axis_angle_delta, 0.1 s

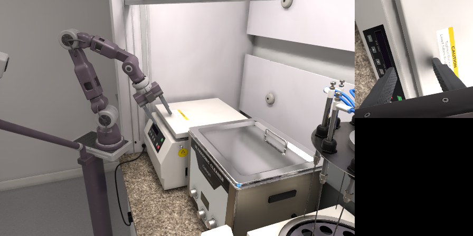R 324 100 274, 33 34 -88, 62 63 47, 65. Camera 820 -766 705, -40 82 -40, 90 44 1

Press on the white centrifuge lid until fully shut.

position: 0.0 0.0 -1.1
